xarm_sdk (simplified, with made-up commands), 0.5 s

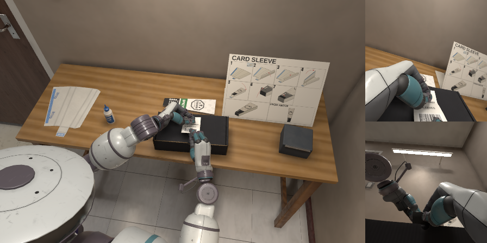R 671 -93 109, 74 63 -24, 40 -12 91, 0, tips 21 53 153, 25 69 155, 9 56 79. L 751 -55 97, 36 -71 -61, -89 -45 0, 0, tips 26 -47 152, 27 -61 154, 9 -54 85. Base. Camera 73 -337 1082, 53 25 -81, 39 -92 -3
right.set_servo_cartesian([670.8, -93.0, 109.4, 104.6, -20.1, 125.6])
right.set_gripper_position(0)
right.move_thumb(21.2, 53.3, 152.6)
right.move_index(24.5, 68.9, 154.6)
right.move_middle(8.8, 55.7, 78.7)
left.set_servo_cartesian([751.4, -55.4, 96.5, 179.9, -52.3, -63.0])
left.set_gripper_position(0)
left.move_thumb(25.6, -46.6, 151.7)
left.move_index(26.5, -60.8, 154.1)
left.move_middle(8.6, -54.5, 85.1)
base.move(0.0, 0.0, 0.0)

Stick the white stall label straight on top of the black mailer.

right.set_servo_cartesian([671.1, -93.8, 109.4, 104.6, -20.1, 125.7])
right.move_thumb(22.5, 62.7, 149.4)
right.move_index(26.5, 57.9, 150.6)
right.move_middle(8.8, 55.8, 78.7)
left.set_servo_cartesian([753.6, -56.7, 86.3, 180.0, -51.6, -62.9])
left.set_gripper_position(4)
left.move_thumb(20.9, -43.1, 152.4)
left.move_index(25.5, -68.2, 155.1)
left.move_middle(8.6, -54.7, 92.6)
